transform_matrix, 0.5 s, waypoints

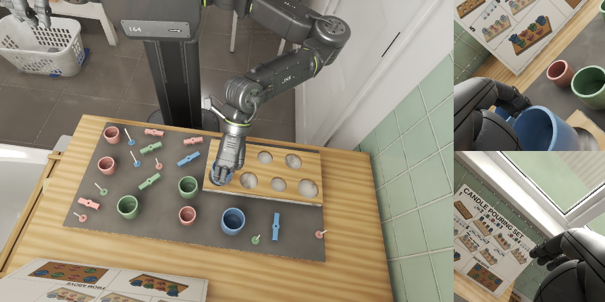R 492 -26 508, 10 -6 -99, 97 -23 11, 81, tips 13 -10 103, 18 89 104, 3 90 105, -11 90 102, -24 88 86. L 537 194 109, 0 1 -100, -97 25 0, 50, tips 13 -10 105, 21 -73 105, 5 -72 105, -9 -35 47, -18 -35 43. Base. Camera 822 157 713, -48 7 -87, 3 100 6
right matrix: 0.239 0.966 0.101 0.492 0.970 -0.235 -0.055 -0.026 -0.029 0.112 -0.993 0.508; gripper: 0.081; thumb: 0.013 -0.010 0.103; index: 0.018 0.089 0.104; middle: 0.003 0.090 0.105; ring: -0.011 0.090 0.102; little: -0.024 0.088 0.086
left matrix: -0.255 -0.967 0.004 0.537 -0.967 0.255 0.008 0.194 -0.009 -0.002 -1.000 0.109; gripper: 0.050; thumb: 0.013 -0.010 0.105; index: 0.021 -0.073 0.105; middle: 0.005 -0.072 0.105; ring: -0.009 -0.035 0.047; little: -0.018 -0.035 0.043
base: 0.000 0.000 0.000

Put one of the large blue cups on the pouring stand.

right matrix: 0.239 0.966 0.102 0.492 0.971 -0.235 -0.055 -0.025 -0.030 0.112 -0.993 0.508
left matrix: -0.259 -0.966 -0.002 0.531 -0.966 0.259 0.002 0.186 -0.002 0.002 -1.000 0.095; gripper: 0.036; thumb: 0.016 -0.043 0.095; index: 0.019 -0.054 0.103; middle: 0.005 -0.054 0.101
base: 0.000 -0.001 0.001
